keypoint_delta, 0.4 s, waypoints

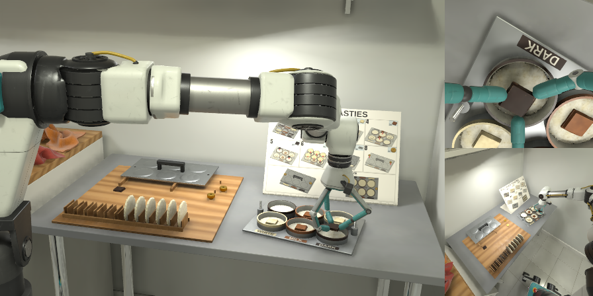R 303 645 1175, 0 100 0, -91 0 42, 31, tips 0 -20 166, 21 11 167, -20 10 167. Base. Camera 1421, 0 32 95, 100 -1 0

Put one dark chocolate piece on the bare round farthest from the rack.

R497511500498501504505501497t500499500i498500500m501500500 B500500500
